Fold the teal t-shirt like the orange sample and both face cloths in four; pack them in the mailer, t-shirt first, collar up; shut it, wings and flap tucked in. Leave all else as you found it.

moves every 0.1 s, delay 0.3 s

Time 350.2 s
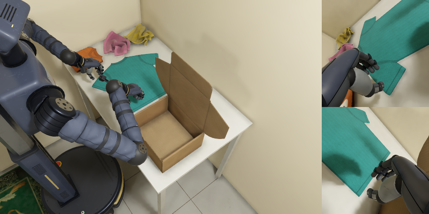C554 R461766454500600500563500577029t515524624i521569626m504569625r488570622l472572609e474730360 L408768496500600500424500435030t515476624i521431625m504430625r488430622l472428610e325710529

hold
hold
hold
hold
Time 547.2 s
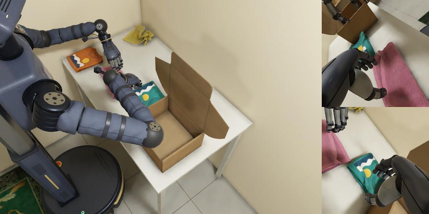C554 R460745453500600500553500585050t515514624i521579625m504579625r488580622l473582609e490698363 L430761510501600500449500586060t515491625i521416625m504416625r488415622l472413609e343722520

L500509496500501500500
L500512495
L500514494
L500516494
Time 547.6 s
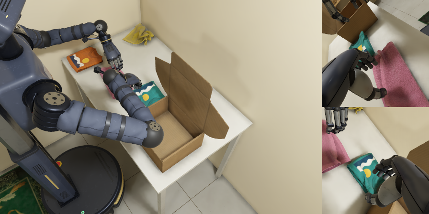C554 R459745453500600500553500585050t515514624i521579625m504579625r488580622l473582609e490698363 L430763510501600500449500586060t515491625i521416625m504416625r488415622l472413609e343722519

R500500500 L500517495
L500518496500501500500
L500519497
L500519498
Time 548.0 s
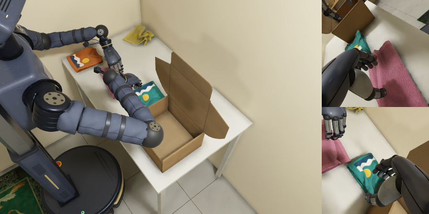C554 R459745453500600500553500584050t515514624i521579625m504579625r488580622l473582609e490698363 L430769508501600500449500586060t515491625i521416625m504416625r488415622l472413609e343724517

L500518499
L500516499
L500515499
L500513500
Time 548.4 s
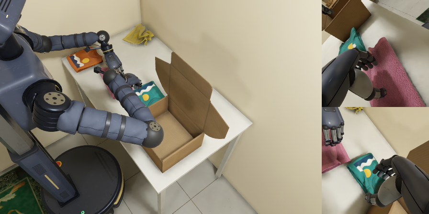C554 R459745453500600500553500585050t515514624i521579625m504579625r488580622l473582609e490698363 L430776507500600500450500587060t515491625i521416625m504416625r488415622l472413609e344727515

L499511500
L499507500
hold
hold
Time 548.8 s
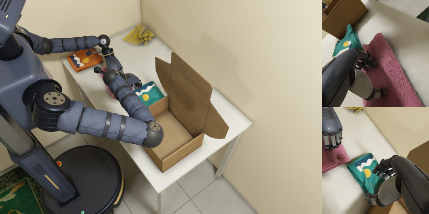C554 R459745453500600500553500585050t515514624i521579625m504579625r488580622l473582609e490698363 L430784506501600500450500587060t515491625i521416625m504416625r488415622l472413609e344728513

Li499499500
Lt500495500i499504500m500504500r500504500l500504500
Lt500494500i500505500m500505500
Lt500495500r500505500l500504500
Lt500495500i500505500m500505500r500505500l500503500
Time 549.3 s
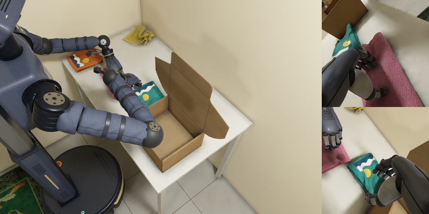C554 R459745453500600500553500585050t515514624i521579625m504579625r488580622l473582609e490698363 L430784506501600500450500587060t515491624i521416625m504416625r488415622l472413609e344729513

Li500505500m500505500r500505500l500504500
Li500505500r500505499
Lt500495500i500505500m500504500r500506499l500504500
Li500505500m500504501r500505500l500504500
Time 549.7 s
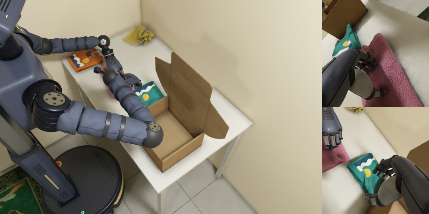C554 R459745453500600500553500584050t515514624i521579625m504579625r488580622l473582609e490698363 L430784506501600500450500587053t515488624i521420625m504421625r488421622l472418610e344729513

Lt500495500i500505500m500504501r500505500
Lt500495500i500505500m500505500r500504500l500504500
Lt500495500i500505500m500505500r500505500l500504500
Lt500494500i500505500m500505500r500505500l500504500
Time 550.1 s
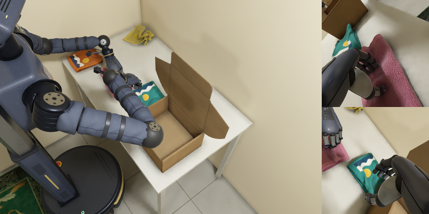C554 R459745453500600500553500584050t515514624i521579625m504579625r488580622l473582609e490698363 L430784506501600500450500587048t515486625i521423625m504425625r488427621l472423610e344729513

Lt500494500i500506500m500505500r500505500l500505500
Lt500494500i500506500m500505500r500505500l500505500
Lt500494500i500506500m500505500r500505500l500505500
Lt500493500i500506500m500505500r500505500l500506500
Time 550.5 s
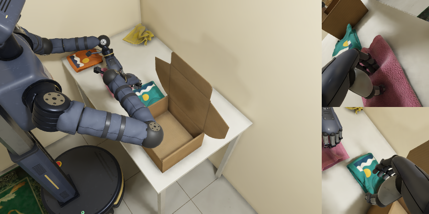C554 R459745453500600500553500584050t515514624i521579625m504579625r488580622l473582609e490698363 L430784506501600500450500587039t515483625i521428626m504430625r488433622l472428610e344729513

Lt501492500i500506500m500505500r500505500l500506500
Lt501492499i500507499m500505500r500505500l500506500
Lt501492499i500507499m500505500r500505500l501506500
Lt500492499i500507499m500505500r500505500l501506500
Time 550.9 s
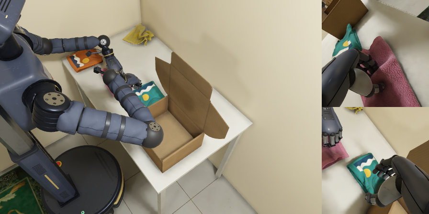C554 R459745453500600500553500585050t515514624i521579625m504579625r488580622l473582609e490698363 L430784506501600500450500587029t514479625i521434626m504436625r488439622l472435610e344729513

Lm500505500r500505500l500506500
Lt500494500i500505500m500505500r500505500l500506500
Lt500499500i500506500m500505500r500505500l500506500
Li500506500m500506500r500505500l500506499
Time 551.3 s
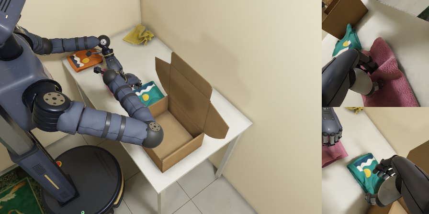C554 R459745453500600500553500584050t515514624i521579625m504579625r488580622l473582609e490698363 L430784506501600500450500587017t515472625i521440626m504441625r488445622l473442610e344729513

Li500508499m500506499r500504500
Li500503499m500507499
Lt501491498i500505498m500502498
Lt501486497i499506497m500503498
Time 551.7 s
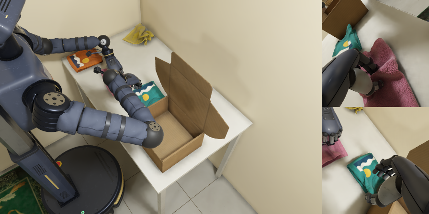C554 R459745453500600500553500584050t515514624i521579625m504579625r488580622l473582609e490698363 L430784506501600500450500587014t515473625i521443626m504444626r488450622l472449610e344729513

Lt501483496i499508497m501503498
hold
hold
hold
hold
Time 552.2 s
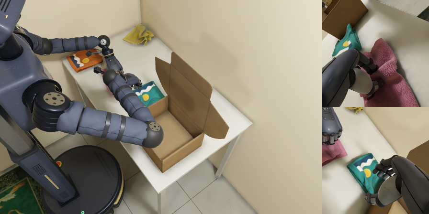C554 R459745453500600500553500584050t515514624i521579625m504579625r488580622l473582609e490698363 L430784506501600500450500587010t515471625i521446625m504447625r488452622l472451609e344729513

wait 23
L499499500
L499494500
L499489500
L499485499
L499483499
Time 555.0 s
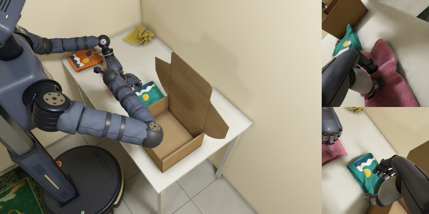C554 R459745453500600500553500584050t515514624i521579625m504579625r488580622l473582609e490698363 L430783506501600501450500587008t515470625i521446625m504447625r488452622l472451609e344728513

L499482500
L500481500
L500480500
L498479499501500501500
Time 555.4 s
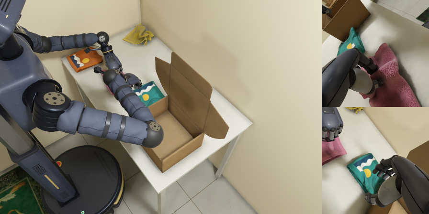C554 R459745453500600500553500585050t515514624i521579625m504579625r488580622l473582609e490698363 L429777506501600500450500587008t516469625i521446626m504447626r488452622l472451609e343727515

L496479498501499501500
L495479497501499501500
L494478497501499501500e496496503
L493478497502498501500
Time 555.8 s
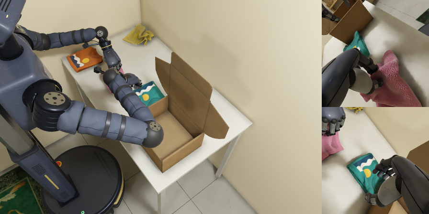C554 R459745453500600500553500585050t515514624i521579625m504579625r488580622l473582609e490698363 L429769506500600501450499587008t515469625i521446626m504447626r488452622l472451609e343725517

L491480496
L490482496501499501500
L490483496501498502500
L489485495502498502500
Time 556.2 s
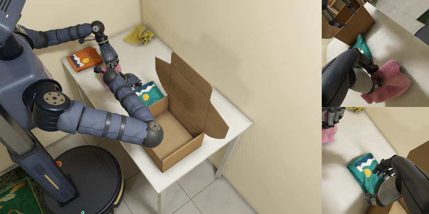C554 R459745453500600500553500585050t515514624i521579625m504579625r488580622l473582609e490698363 L426759505499600504448496585008t515469624i521446625m504447626r488452622l472451609e341722519

L488487495502498501500
L487488494501498501500
L486489494501497501500
R500500500 L486491494501498501500
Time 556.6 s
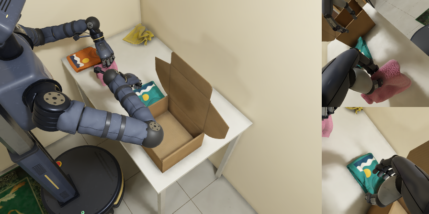C554 R459745453500600500553500585050t515514624i521579625m504579625r488580622l473582609e490698363 L421751503497600506446493584007t515469624i521446625m504447626r488452622l472451609e337720521

L486493495501498501500
L488494495501498501500
L490496495
L494497497
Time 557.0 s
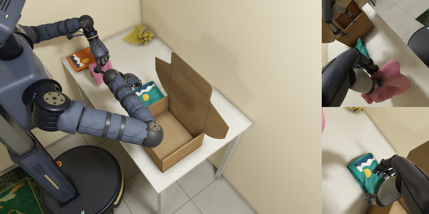C554 R459745453500600500553500585050t515514624i521579625m504579625r488580622l473582609e490698363 L415747500495600508443491582007t515469624i521447625m504447626r488452622l472451609e332717522

hold
L500500500
hold
hold
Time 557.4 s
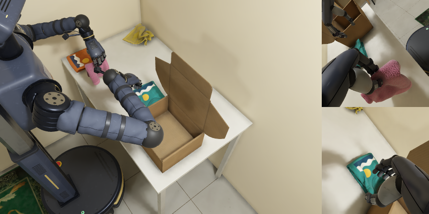C554 R459745453500600500553500585050t515514624i521579625m504579625r488580622l473582609e490698363 L412745499495599509442490581007t515469624i521447625m504447626r488452622l472451609e328715522

hold
L500500500501499500500
hold
L500500500500500500500
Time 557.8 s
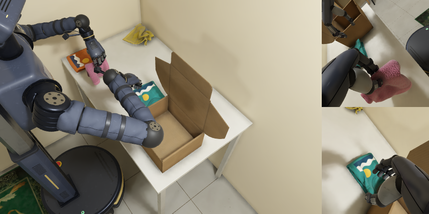C554 R459745453500600500553500584050t515514624i521579625m504579625r488580622l473582609e490698363 L412746499494599508442490581007t515469624i521447625m504447626r488452622l472451609e328715522

hold
hold
hold
hold
hold
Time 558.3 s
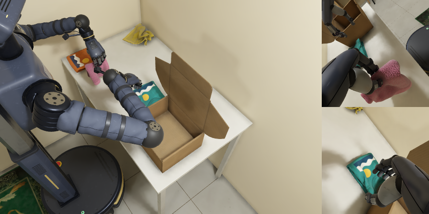C554 R459745453500600500553500585050t515514624i521579625m504579625r488580622l473582609e490698363 L412746499494599509442490581007t515469624i521447625m504447626r488452622l472451609e328715522

hold
hold
hold
hold
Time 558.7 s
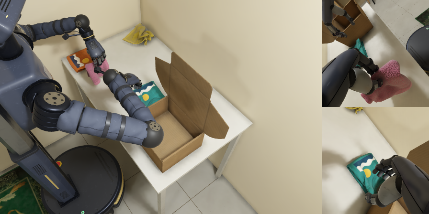C554 R459745453500600500553500585050t515514624i521579625m504579625r488580622l473582609e490698363 L412746499494599509442490581007t515469624i521447625m504447626r488452622l472451609e328715522

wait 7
L508456494
L515419489
L512439491m500504498
L504487496
L496547502
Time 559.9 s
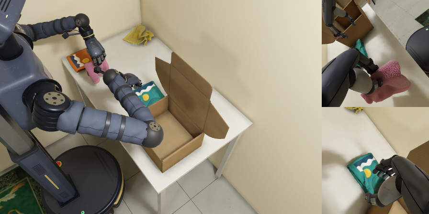C554 R459745453500600500553500585050t515514624i521579625m504579625r488580622l473582609e490698363 L413739498494599508442490581007t515469624i521447625m504447626r488452622l472451609e331714524

L491590506e462525476
L491573505
L497524501
L506459498
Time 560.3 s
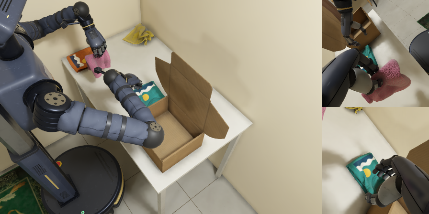C554 R460745453500600500554500584050t515514624i521579625m504579625r488580622l473582609e490698363 L416732496494599509442489581007t515469624i521447625m504447626r488452622l472451609e336713526

L509411494
L505424495
hold
L497534502
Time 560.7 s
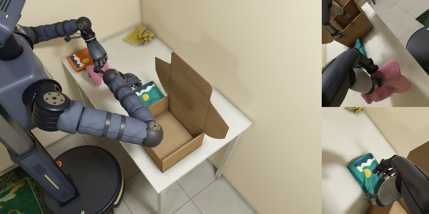C554 R459745453500600500553500585050t515514624i521579625m504579625r488580622l473582609e490698363 L414743497494599509442490581007t515469624i521447625m504447626r488452622l472451609e332716522

L493587506
L492581505
L495538502
hold
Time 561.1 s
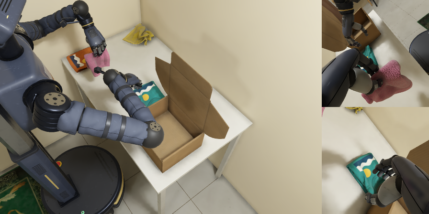C554 R460745453500600500553500584050t515514624i521579625m504579625r488580622l473582609e490698363 L416729496494599509442490581007t515469624i521447625m504447626r488452622l472451609e338713526

hold
hold
hold
L499500500
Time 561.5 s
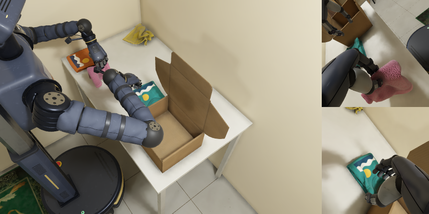C554 R459745453500600500553500585050t515514624i521579625m504579625r488580622l473582609e490698363 L414751498494599509442490581007t515469624i521447625m504447626r488452622l472451609e329718521

L499502499
L499506499
L499510498
L499511498501500500500
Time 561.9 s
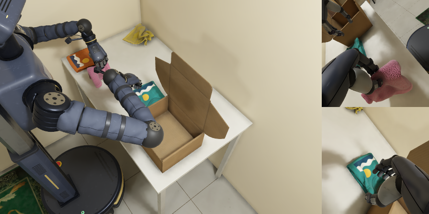C554 R459745453500600500553500585050t515514624i521579625m504579625r488580622l473582609e490698363 L414751498494599509442490581007t515469624i521447625m504447626r488452622l472451609e329718521

L500511498501500501500
L500510497501500501500
L501508495
L503506490502500501500
